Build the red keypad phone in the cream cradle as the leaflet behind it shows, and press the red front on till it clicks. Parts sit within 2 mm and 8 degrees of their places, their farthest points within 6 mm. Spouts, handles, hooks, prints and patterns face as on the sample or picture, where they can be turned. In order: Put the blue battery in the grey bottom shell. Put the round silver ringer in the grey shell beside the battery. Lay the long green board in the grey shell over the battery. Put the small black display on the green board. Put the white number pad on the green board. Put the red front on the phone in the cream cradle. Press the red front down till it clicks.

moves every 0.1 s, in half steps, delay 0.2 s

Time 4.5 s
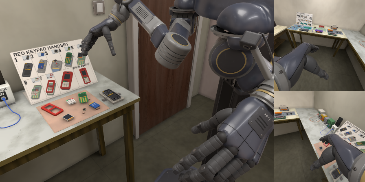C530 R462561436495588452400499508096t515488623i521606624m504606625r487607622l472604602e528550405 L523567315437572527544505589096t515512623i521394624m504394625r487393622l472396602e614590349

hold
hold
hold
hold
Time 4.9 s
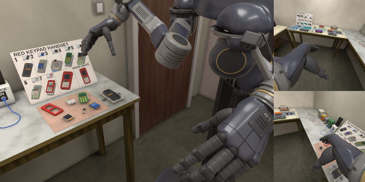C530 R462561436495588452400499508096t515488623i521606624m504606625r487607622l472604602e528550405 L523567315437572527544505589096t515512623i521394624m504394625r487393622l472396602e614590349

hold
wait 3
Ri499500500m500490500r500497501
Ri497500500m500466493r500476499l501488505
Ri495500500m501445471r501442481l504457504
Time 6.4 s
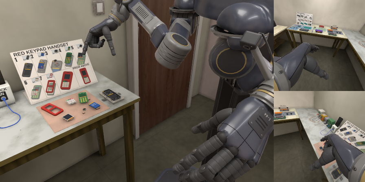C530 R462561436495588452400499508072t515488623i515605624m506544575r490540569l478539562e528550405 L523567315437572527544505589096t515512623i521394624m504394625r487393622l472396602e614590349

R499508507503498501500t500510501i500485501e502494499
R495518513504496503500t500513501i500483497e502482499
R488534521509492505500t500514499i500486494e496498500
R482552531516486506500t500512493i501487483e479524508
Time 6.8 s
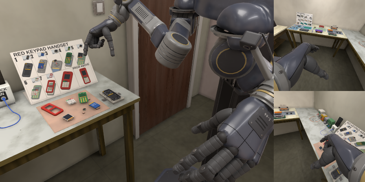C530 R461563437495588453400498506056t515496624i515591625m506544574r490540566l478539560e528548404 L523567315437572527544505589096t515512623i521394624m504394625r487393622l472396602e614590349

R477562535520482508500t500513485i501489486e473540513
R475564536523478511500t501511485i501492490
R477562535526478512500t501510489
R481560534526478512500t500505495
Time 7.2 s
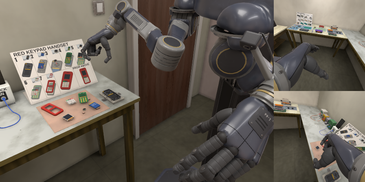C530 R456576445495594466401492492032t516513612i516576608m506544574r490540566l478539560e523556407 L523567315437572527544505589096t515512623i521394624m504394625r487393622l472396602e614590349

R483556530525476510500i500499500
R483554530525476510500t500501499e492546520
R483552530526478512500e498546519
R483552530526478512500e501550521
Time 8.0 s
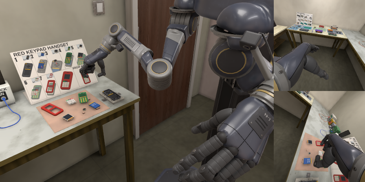C530 R447601459484599502412487454026t516519606i516575608m506544574r490540566l478539560e521580418 L523567315437572527545505589096t515512623i521394624m504394625r487393622l472396602e614590349

R488560526525478510500
R490566520526478512500e532550529
R493574517526476512500e541550529
R494582514526478512500e548552535
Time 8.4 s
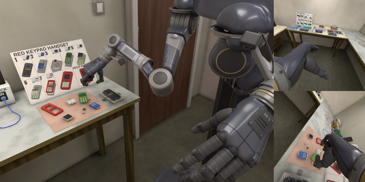C530 R443615464475595518423492436026t516519606i516575608m506544574r490540566l478539560e525592425 L523567315437572527544505589096t515512623i521394624m504394625r487393622l472396602e614590349

R496582511523480511500e550548536
R501578506520484508500e547540533
R502562504512490506500e536526525
R501542502e520514515
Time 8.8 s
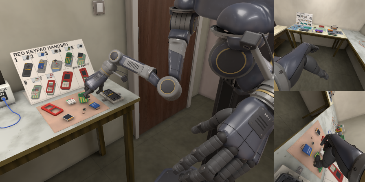C530 R441633467464589530434499425026t516519606i516575608m506544574r490540566l478539560e536602433 L523567315437572527544505589096t515512623i521394624m504394625r487393622l472396602e614590349

R501522502501498502500e508506507
R503508501
R503500501500500500500
hold
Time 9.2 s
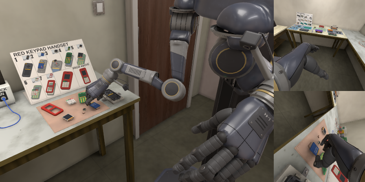C530 R441639467462587531436500423026t516519606i516575608m506544574r490540566l478539560e539604435 L523567315437572527544505589096t515512623i521394624m504394625r487393622l472396602e614590349

R501498502
R501504502
R501514502
R501518502
R500516500
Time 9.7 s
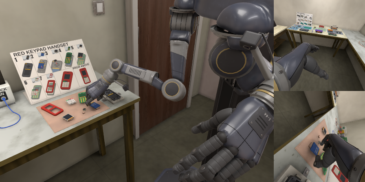C530 R441640467463587531436500423026t516519606i516575608m506544574r490540566l478539560e539604435 L523567315437572527544505589096t515512623i521394624m504394625r487393622l472396602e614590349

R501510502
hold
hold
hold
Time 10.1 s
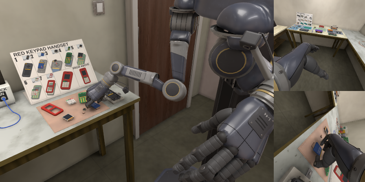C530 R441643467463587531436500423026t516519606i516575608m506544574r490540566l478539560e539605436 L523567315437572527544505589096t515512623i521394624m504394625r487393622l472396602e614590349

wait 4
R502498504t500504500i500495500
hold
Ri501495500
Rt501502500i501495500
Ri501495500
Rt501503500i500501500
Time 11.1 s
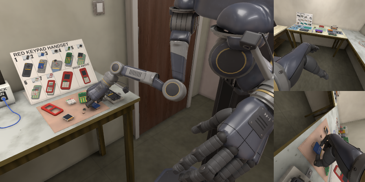C530 R441643467462587531436500423019t516522606i517570608m506544574r490540566l478539560e539605436 L523567315437572527544505589096t515512623i521394624m504394625r487393622l472396602e614590349

Rt500499500i500499500
Rt499502499i500497498m500500499r500501499l501500498
R503496501t500502499i501495498m500500497r500500497
R504482503500502500500t500504499i501495498l501500497
R509468509500504500500m500500497r500500497
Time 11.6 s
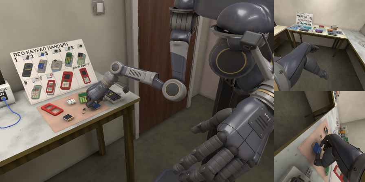C530 R441643467463587531436500423018t517523606i517568608m506544573r490540565l479539559e539605436 L523567315437572527544505589096t515512623i521394624m504394625r487393622l472396602e614590349

R526462527500506500500m500500497r500500497l501500497e504496494
R549464545500510500500t500502499i500496499m500500497r500500497e514500498
R566478564500514500500m500500497r500501498l500501498e529508504
R572492572500516500500e532508507
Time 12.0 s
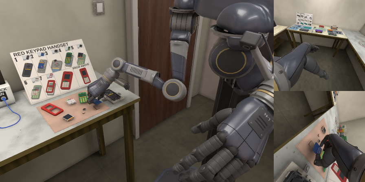C530 R445636471464587532433500426017t517524607i517568608m506544569r490540562l479539556e541604435 L523567315437572527545505589096t515512623i521394624m504394625r487393622l472396602e614590349

R568504567500514500500e526504503
R556512555499512498500t500503498i501495498m500500499r499501499l500501499
R534520534m500500499
R517522516m500500498r500501498l500501498
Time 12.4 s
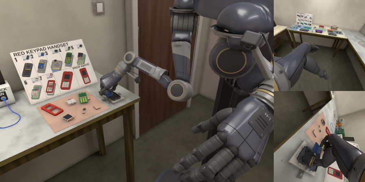C530 R460635486467587536425499433017t517524607i517568608m506544567r490541560l479540555e547606435 L523566315437572527544505589096t515512623i521394624m504394625r487393622l472396602e614590349

R506514508t499503498r500501498
R502504504500502500500
hold
hold
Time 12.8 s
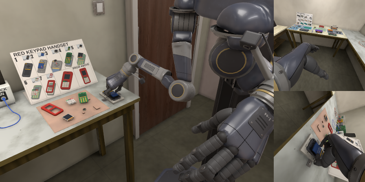C530 R463638489468588536424500435017t518524607i517568608m506544565r490542558l478541553e547606435 L523566315437572527544505589096t515512623i521394624m504394625r487393622l472396602e614590349

R500502500498498496500
R500506500495498494500
R501508502
R501506502
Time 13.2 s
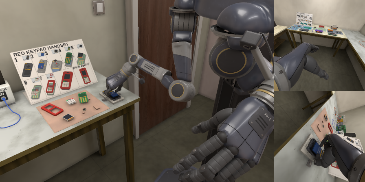C530 R463639489470588536424501435017t517524607i517568608m506544565r490542558l478541552e547606437 L523566315437572527544505589096t515512623i521394624m504394625r487393622l472396602e614590349

hold
hold
Rt500502499i501496499
R501498502t500501500i500499500
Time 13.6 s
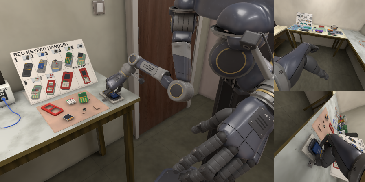C530 R463640489471589534424501435017t517524607i517568608m506544565r490542558l478541552e546606437 L523566315437572527544505589096t515512623i521394624m504394625r487393622l472396602e614590349

Rt500499500i500501500
R501498502t500497500i500502500
Rt500498500i500504500m500500503r500500502l500500502
Rm500500506r500500504
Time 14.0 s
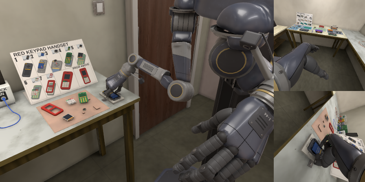C530 R463640489471589534424500435018t517523607i517569608m506544565r490542558l478541552e546606437 L523566315437572527544505589096t515512623i521394624m504394625r487393622l472396602e614590349

R500498500t500504499i500498499m500500509r500498508l501498507
R497488499i501494498m500500506r500498506l501498505
R490480494500504500500t500503500i500497500r500499504l501498504
R473480477500514500500t500505498i500495498m500500499r500500501
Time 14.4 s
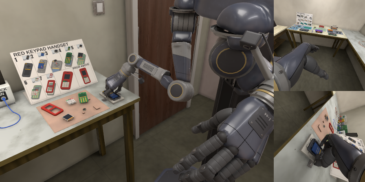C530 R463639488471589534424501435016t517525606i517569607m506544573r490540565l479539558e546607437 L523566315437572527544505589096t515512623i521394624m504394625r487393622l472396602e614590349

R454484460501522502500t500500501i499501501m500500501r500500501l500500501
R443490450501530502500t500502499i500497499m500500499r500500499l500501500
R439494447501534502500t500498501i500502501m500500501r500500501
R440498449504536503500e474432433
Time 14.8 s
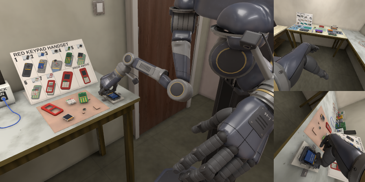C530 R454635481476589539415500447013t517527606i517566607m506544574r490540566l479539560e544601429 L523566315437572527544505589096t515512623i521394624m504394625r487393622l472396602e614590349

R442500453504536503500r500500501e470420432
R441500451504536503500l500499500
R440504449504536503500
R443516452502532504500
